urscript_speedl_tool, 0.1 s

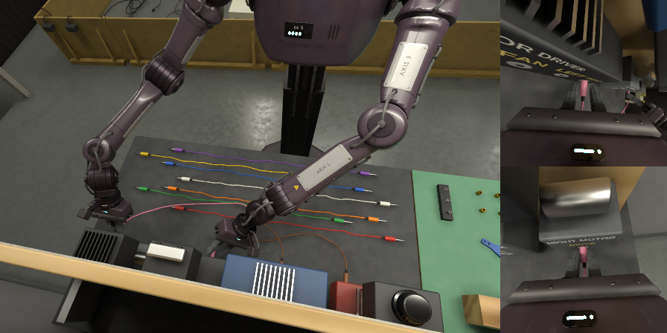R -485 824 196, -10 82 -56, -98 1 18, 14. L -167 826 136, -69 60 -40, -69 -71 13, 23. Base. Camera 1731, -7 89 45, 100 7 0

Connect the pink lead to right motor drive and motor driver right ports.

speedl(in_tool([0.000, 0.000, 0.000, 0.00, 0.00, 0.00]), a=5) # right
rq_move(200) # right
speedl(in_tool([0.000, 0.000, 0.000, 0.00, 0.00, 0.00]), a=5) # left
rq_move(180) # left
set_base([0.000, 0.000, 0.00])
